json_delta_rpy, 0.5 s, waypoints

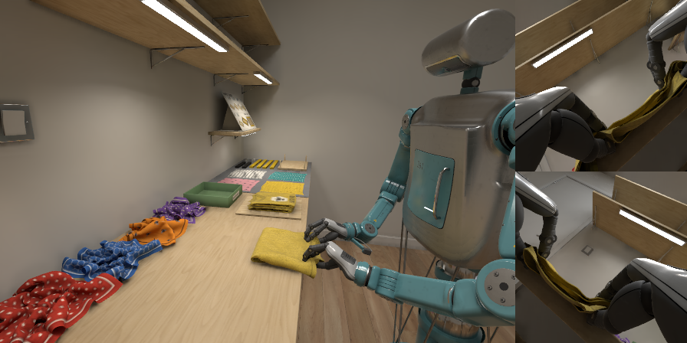R 451 -72 791, 83 25 -49, 47 14 87, 2, tips 14 36 125, 19 53 126, 4 55 126. L 464 57 792, 79 -35 -50, -46 20 -87, 2, tips 14 -36 125, 18 -53 126, 3 -55 126. Base. Camera 549 762 1220, 10 -97 -22, -99 -11 1

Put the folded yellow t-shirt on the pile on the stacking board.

{"right": {"position": {"x": 1.7, "y": -0.3, "z": 9.8}, "rotation": {"roll": 0.1, "pitch": 2.0, "yaw": 0.0}, "grip": 0.00, "thumb": {"thumb_x": 2.9, "thumb_y": 23.0, "thumb_z": -9.2}, "index": {"index_x": 0.4, "index_y": -18.7, "index_z": -8.0}, "middle": {"middle_x": 0.6, "middle_y": -9.6, "middle_z": -5.2}}, "left": {"position": {"x": 1.1, "y": 0.3, "z": 9.8}, "rotation": {"roll": 0.3, "pitch": 1.8, "yaw": -0.1}, "grip": 0.00, "thumb": {"thumb_x": 3.6, "thumb_y": -22.8, "thumb_z": -8.6}, "index": {"index_x": 1.8, "index_y": 17.5, "index_z": -6.9}, "middle": {"middle_x": 1.0, "middle_y": 9.7, "middle_z": -4.6}}, "base": {"forward": -0.1, "left": 0.0, "turn_left": 0.0}}
